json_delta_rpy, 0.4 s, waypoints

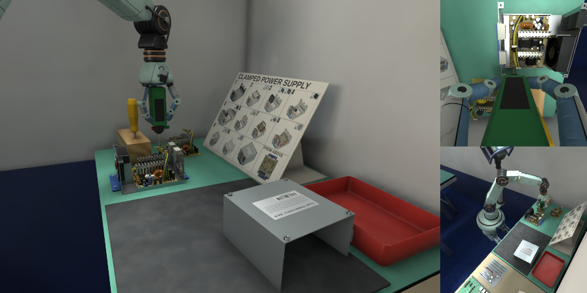R 414 285 154, 0 -3 -100, -87 48 -1, 40, tips 0 -28 146, 26 16 146, -22 13 145. Base. Camera 247 -522 330, 39 87 -31, 91 -41 1

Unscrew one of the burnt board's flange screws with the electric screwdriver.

{"arm": {"position": {"x": -48.7, "y": 9.7, "z": 13.0}, "grip": 0.18, "thumb": {"thumb_x": 0.0, "thumb_y": 29.4, "thumb_z": -14.6}, "index": {"index_x": -35.7, "index_y": -21.6, "index_z": -22.3}, "middle": {"middle_x": 33.2, "middle_y": -19.8, "middle_z": -23.0}}, "base": {"forward": 0.0, "left": 0.1, "turn_left": 0.0}}
